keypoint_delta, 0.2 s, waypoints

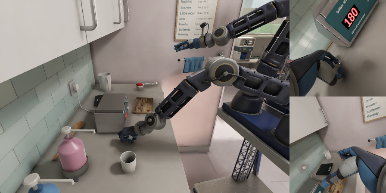R 187 146 920, -93 36 -10, -8 8 99, 81, tips 13 -10 103, 18 89 104, 3 90 105, -11 90 102. L -95 554 622, -23 97 7, 94 24 -25, 9, tips 14 -27 90, 14 -61 91, 6 -37 59, -8 -34 52. Camera 562, 0 44 90, 100 0 0

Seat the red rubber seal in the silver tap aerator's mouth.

R500500500500500500500500500 L502499500508502497493498501t500505501i499495501m500500502r500501502
